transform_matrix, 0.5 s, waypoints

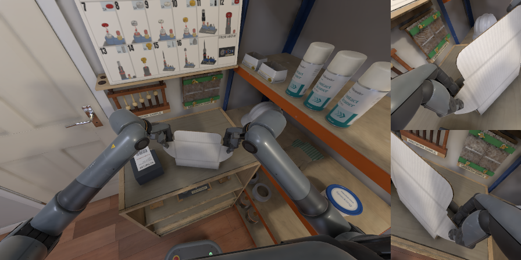R 452 -186 172, -17 20 -97, 98 8 -15, 0, tips 17 37 123, 24 52 123, 6 49 123, -13 40 64. L 510 63 173, -12 -17 -98, -87 49 2, 0, tips 17 -36 124, 24 -53 125, 6 -51 124, -13 -41 66. Base. Head -7 47. Camera 128 -9 653, 68 -8 -73, -12 -99 0
right matrix: -0.050 0.985 -0.167 0.452 0.976 0.083 0.200 -0.186 0.211 -0.154 -0.965 0.172; gripper: 0.000; thumb: 0.017 0.037 0.123; index: 0.024 0.052 0.123; middle: 0.006 0.049 0.123; ring: -0.013 0.040 0.064
left matrix: -0.473 -0.873 -0.121 0.510 -0.856 0.487 -0.174 0.063 0.211 0.022 -0.977 0.173; gripper: 0.000; thumb: 0.017 -0.036 0.124; index: 0.024 -0.053 0.125; middle: 0.006 -0.051 0.124; ring: -0.013 -0.041 0.066
base: 0.000 0.000 0.000
head: -0.121 0.819

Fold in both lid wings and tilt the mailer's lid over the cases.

right matrix: -0.580 0.797 -0.168 0.503 0.784 0.602 0.150 -0.186 0.221 -0.045 -0.974 0.173; thumb: 0.020 0.065 0.109; index: 0.023 0.039 0.117; middle: 0.006 0.035 0.116; ring: -0.013 0.040 0.059
left matrix: -0.808 -0.556 -0.195 0.542 -0.544 0.831 -0.114 0.050 0.225 0.014 -0.974 0.172; thumb: 0.021 -0.068 0.108; index: 0.022 -0.032 0.116; middle: 0.006 -0.038 0.116; ring: -0.013 -0.041 0.061
